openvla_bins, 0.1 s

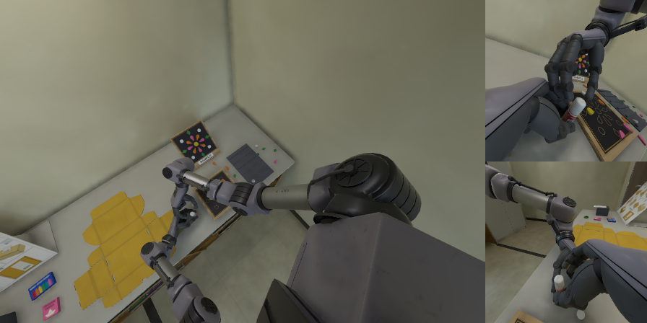R -247 233 760, 39 73 56, -74 61 -29, 46, tips 15 16 125, 23 77 125, 5 77 125, -11 40 66, -27 38 59. L -241 265 807, 76 -20 61, 50 78 -37, 11, tips 14 -31 124, 21 -55 126, 5 -59 125, -12 -43 56, -28 -40 51. Base. Head -60 65. Camera 1660, 0 -43 -90

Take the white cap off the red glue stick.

129 130 129 128 128 128 122 128 128 128 128 128 128 128 128 128 128 128 128 128 128 128 128 128 128 128 128 128 0 128 128 128 128 128 128 128 128 128 128 128 128 128 128 128 128 128 128 128 128
